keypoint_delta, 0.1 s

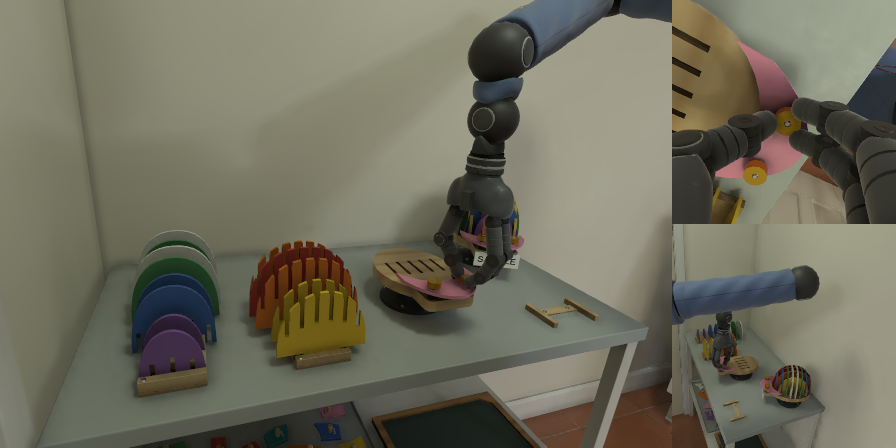R 248 300 659, 0 100 0, 69 0 -72, 11, tips 0 -17 176, 15 16 177, -15 16 177. Camera 1216, 2 32 95, 100 -5 0

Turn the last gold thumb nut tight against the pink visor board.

R502499500514501496485501502t500516493i500488495m500487495
